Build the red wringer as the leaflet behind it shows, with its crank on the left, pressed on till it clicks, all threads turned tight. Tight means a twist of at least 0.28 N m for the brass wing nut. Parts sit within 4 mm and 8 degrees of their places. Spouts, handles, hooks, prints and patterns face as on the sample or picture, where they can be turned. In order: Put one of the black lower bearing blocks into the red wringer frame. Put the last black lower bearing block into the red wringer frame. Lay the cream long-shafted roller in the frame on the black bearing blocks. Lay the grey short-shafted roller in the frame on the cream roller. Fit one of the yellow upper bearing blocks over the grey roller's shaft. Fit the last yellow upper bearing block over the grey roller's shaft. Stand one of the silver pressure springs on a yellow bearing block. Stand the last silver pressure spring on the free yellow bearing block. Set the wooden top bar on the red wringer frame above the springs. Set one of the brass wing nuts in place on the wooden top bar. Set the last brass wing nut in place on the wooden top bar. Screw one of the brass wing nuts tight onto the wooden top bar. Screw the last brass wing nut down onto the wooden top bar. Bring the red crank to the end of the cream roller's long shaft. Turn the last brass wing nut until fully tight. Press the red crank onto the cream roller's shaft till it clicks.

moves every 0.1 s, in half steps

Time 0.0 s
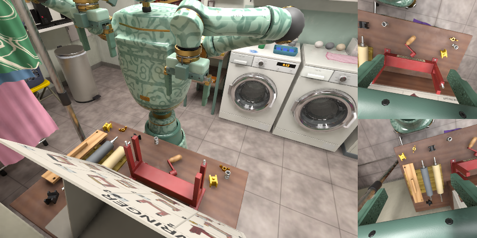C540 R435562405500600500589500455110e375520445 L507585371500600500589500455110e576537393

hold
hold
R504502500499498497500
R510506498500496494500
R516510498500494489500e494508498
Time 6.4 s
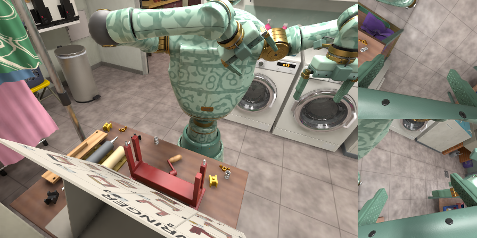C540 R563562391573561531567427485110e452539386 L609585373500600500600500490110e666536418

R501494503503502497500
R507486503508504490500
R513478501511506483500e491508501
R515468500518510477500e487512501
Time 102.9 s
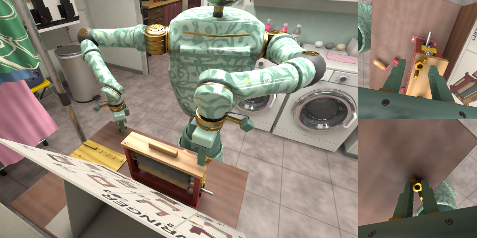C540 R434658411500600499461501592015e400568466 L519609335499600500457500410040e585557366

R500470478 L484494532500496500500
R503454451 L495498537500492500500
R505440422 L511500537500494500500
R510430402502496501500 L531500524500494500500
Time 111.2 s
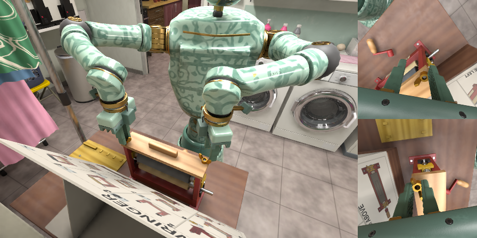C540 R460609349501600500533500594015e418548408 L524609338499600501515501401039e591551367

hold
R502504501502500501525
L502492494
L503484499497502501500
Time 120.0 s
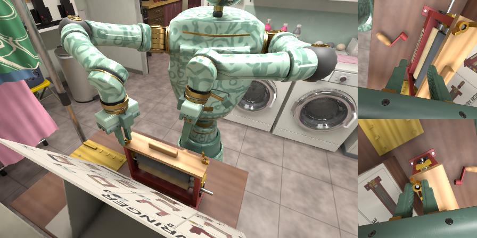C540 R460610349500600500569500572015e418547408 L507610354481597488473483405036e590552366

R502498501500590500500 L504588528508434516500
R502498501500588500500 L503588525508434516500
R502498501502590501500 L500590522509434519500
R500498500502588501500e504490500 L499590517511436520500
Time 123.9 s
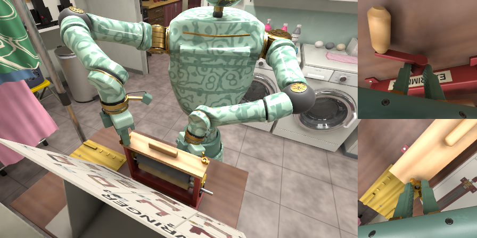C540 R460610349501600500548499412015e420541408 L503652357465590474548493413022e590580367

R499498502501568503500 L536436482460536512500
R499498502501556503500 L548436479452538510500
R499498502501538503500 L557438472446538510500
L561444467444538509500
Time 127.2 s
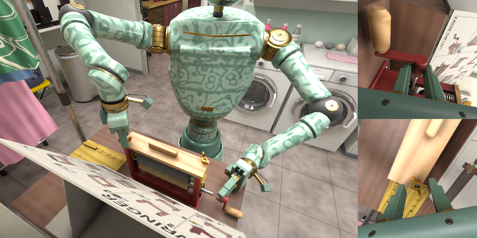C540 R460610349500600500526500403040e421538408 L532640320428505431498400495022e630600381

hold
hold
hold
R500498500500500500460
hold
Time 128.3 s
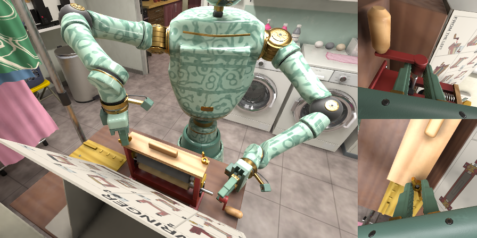C540 R460610349500600500523500403015e421538408 L532640320428505431498400495022e630600381

R501500503500522500500
hold
hold
R501500503500500500525
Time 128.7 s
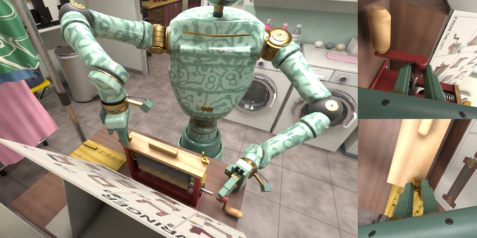C540 R460610349500600500514500401015e422538408 L532640320428505431498400495022e630600381

hold
hold
R500498500
hold
R500490500
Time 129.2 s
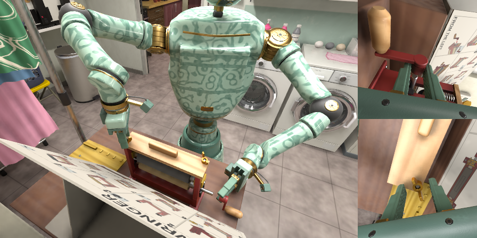C540 R460610349500600500514500401040e422538408 L532640320428505431498400495022e630600381

R499482502
R499476502500494500500
R500476500500486500500
R500494500500484500500
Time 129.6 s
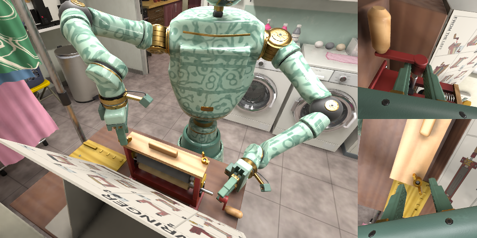C540 R460606349500600500519500402040e422536409 L532640320428505431498400495022e630600381

R501514503500486500500
R501524503500492500500
R500520500
R500510500
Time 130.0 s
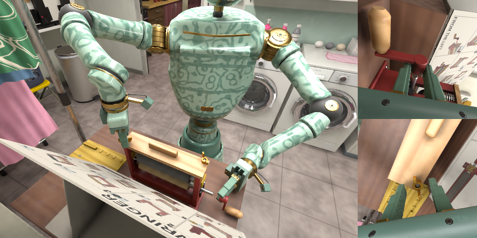C540 R460610349500600500525500403040e421538408 L532640320428505431498400495022e630600381

hold
hold
R499498502500500500460
hold
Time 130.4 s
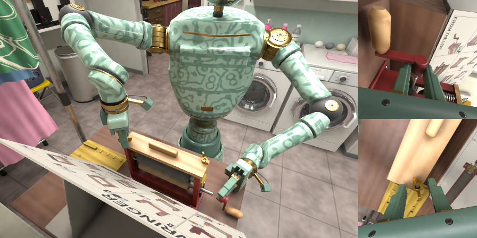C540 R460610349500600500525500403022e421539408 L532640320428505431498400495022e630600381

hold
R501500503
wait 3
R501500503500512500500
R501500503500524500500
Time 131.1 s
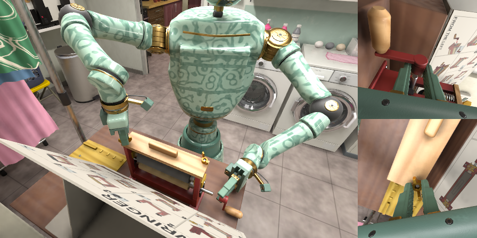C540 R460610349500600500522500402016e421538408 L532640320428505431498400495022e630600381

R501500503500518500500
hold
hold
R501500503500500500525
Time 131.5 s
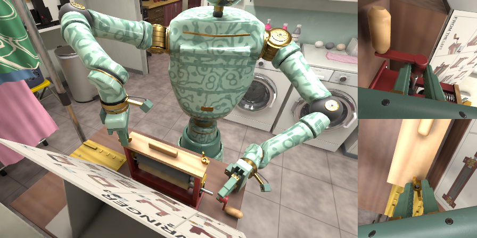C540 R460610349500600500514500401016e422538408 L532640320428505431498400495022e630600381

hold
hold
R500498500
hold
R500490500
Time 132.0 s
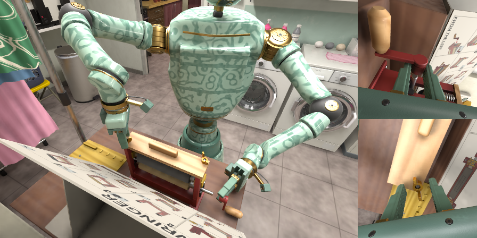C540 R460610349500600500514500401041e422538408 L532640320428505431498400495022e630600381

R500482500
R499476502500494500500
R501476503500486500500
R500494500500484500500
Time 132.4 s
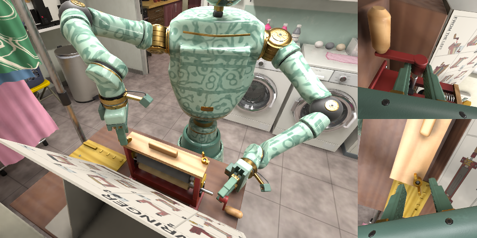C540 R460606349500600500519500402041e422536409 L532640320428505431498400495022e630600381

R500516500500486500500
R499524502500492500500
R501518503
R501508503
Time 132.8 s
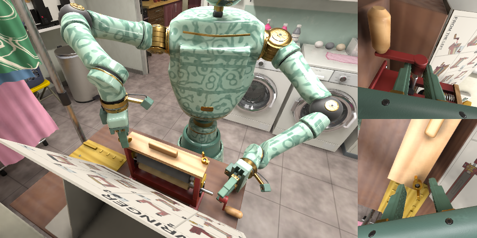C540 R460610349500600500525500403041e421539408 L532640320428505431498400495022e630600381

hold
R500500500
R500500500500500500460
hold
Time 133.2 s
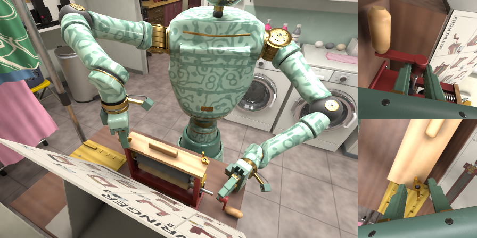C540 R460610349500600500525500403038e421539408 L532640320428505431498400495022e630600381

hold
hold
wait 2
R499500502500506500500
R499500502500520500500
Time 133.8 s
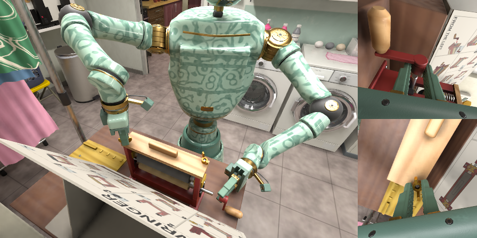C540 R460610349500600500524500403016e421539408 L532640320428505431498400495022e630600381

R499500502500522500500
R499500502500512500500
hold
hold
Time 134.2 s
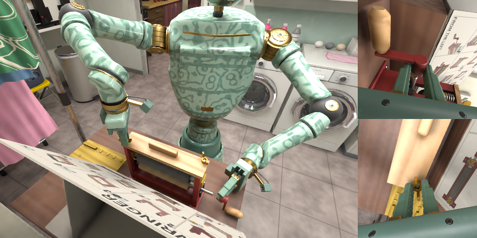C540 R460610349500600500513500401016e422538408 L533640320428505431498400495022e630600381

R499500502500500500525
hold
hold
R502498501
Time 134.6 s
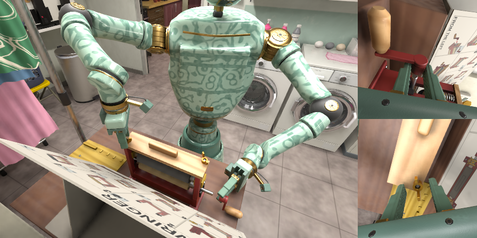C540 R460610349500600500513500401041e421538408 L532640320428505431498400495022e630600381

R502496501
R500490500
R500482500500498500500
R502476501500492500500
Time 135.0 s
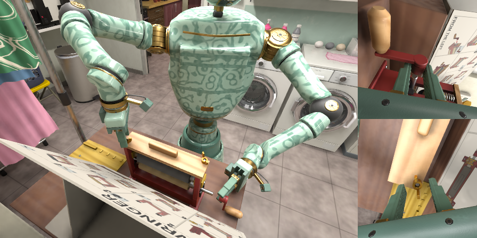C540 R460608349500600500514500401041e422537408 L532640320428505431498400495022e630600381

R501476503500486500500
R499494502500484500500
R499516502500486500500
R500524500500492500500
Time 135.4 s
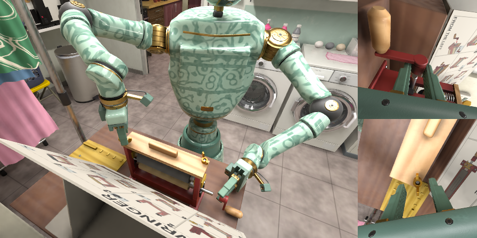C540 R460607349500600500523500403041e421538408 L532640320428505431498400495022e630600381

R500520500
hold
R501502503
hold
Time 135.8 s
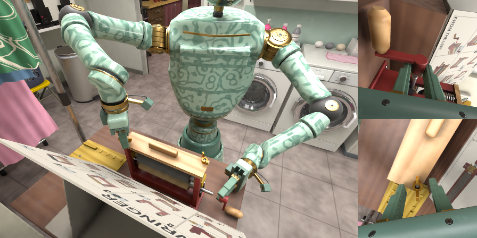C540 R460610349500600500525500403041e421539408 L532640320428505431498400495022e630600381

R499500502500500500460
hold
hold
hold
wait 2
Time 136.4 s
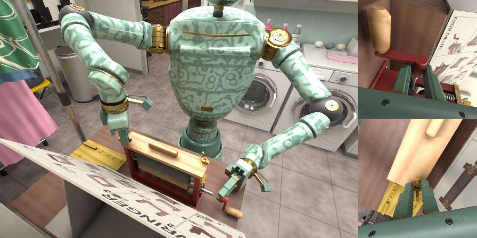C540 R460610349500600500526500403015e421539408 L532640320428505431498400495022e630600381

R499498502500508500500
R499498502500520500500
R499498502500522500500
hold
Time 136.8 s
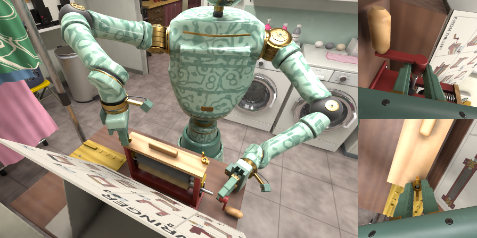C540 R460610349500600500515500401015e421538408 L533640320428505431498400495022e630600381

hold
R499498502500500500525
hold
hold
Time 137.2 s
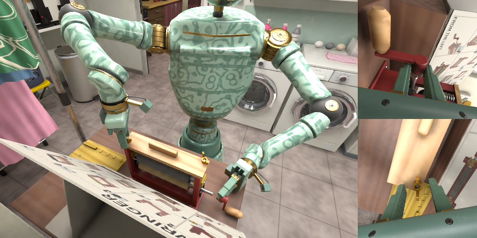C540 R460610349500600500514500401040e421538408 L532640320428505431498400495022e630600381

hold
R502498501
R502492501
R502482501
R500476500500494500500
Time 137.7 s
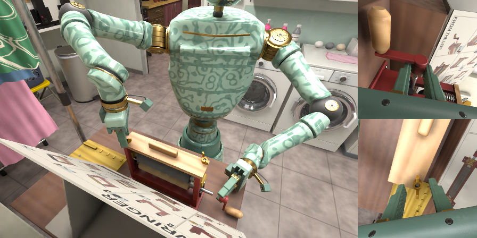C540 R460608349500600500514500401040e422537408 L532640320428505431498400495022e630600381

R499476502500486500500
R499494502500484500500
R501516503500486500500
R501524503500492500500
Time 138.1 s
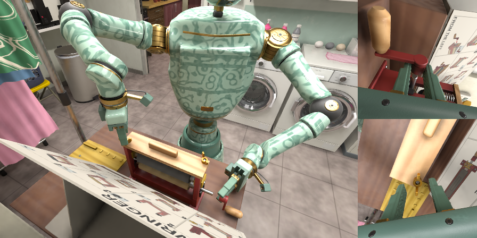C540 R460607349500600500524500403040e421538408 L532640320428505431498400495022e630600381

R500518500
R500510500
hold
hold
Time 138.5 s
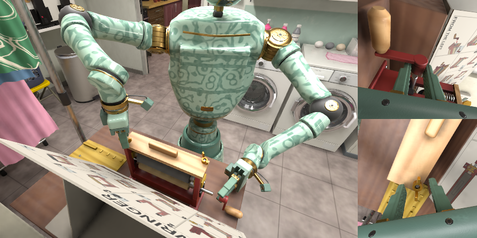C540 R460610349500600500525500403040e421539408 L532640320428505431498400495022e630600381

R499498502500500500460
hold
hold
hold
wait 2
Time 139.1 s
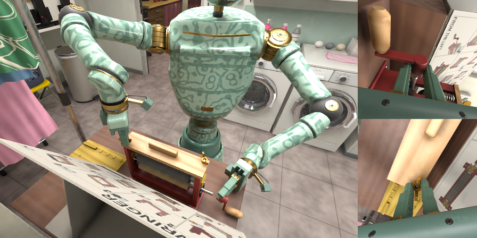C540 R460610349500600500525500403015e421539408 L532640320428505431498400495022e630600381

R501500503500502500500
R501500503500512500500
R501500503500522500500
R501500503500518500500
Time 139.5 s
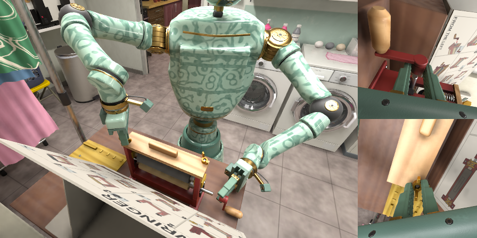C540 R460610349500600500515500401015e421538408 L532640320428505431498400495022e630600381

hold
hold
R501500503500500500525
hold
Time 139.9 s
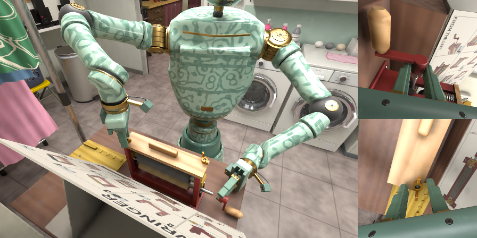C540 R460610349500600500513500401040e421538408 L532640320428505431498400495022e630600381

R500498500
hold
hold
R499490502
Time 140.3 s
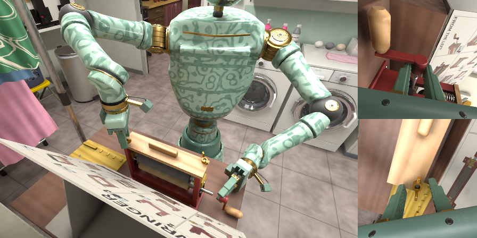C540 R460610349500600500514500401040e421538408 L532640320428505431498400495022e630600381

R501482503
R502476501500494500500
R500476500500486500500
R499494502500484500500
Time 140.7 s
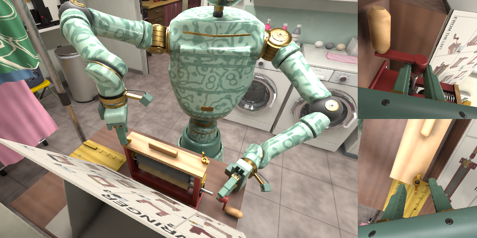C540 R460606349500600500519500402040e421537409 L532640320428505431498400495022e630600381

R499516502500486500500
R499522502500490500500
R500518500
R502510501
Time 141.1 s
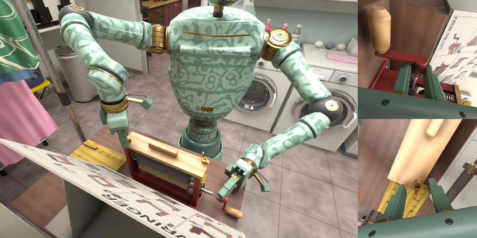C540 R460610349500600500526500403040e421539408 L532640320428505431498400495022e630600381

hold
hold
R499500502500500500460
hold
hold
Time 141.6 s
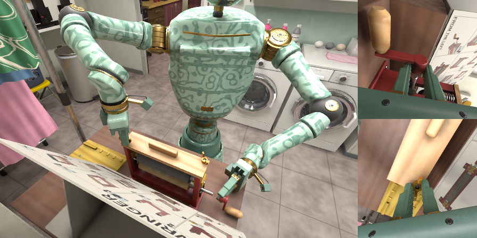C540 R460610349500600500526500403015e421539408 L532640320428505431498400495022e630600381

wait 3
R499498502500502500500
R499498502500514500500
R499498502500524500500
R499498502500518500500
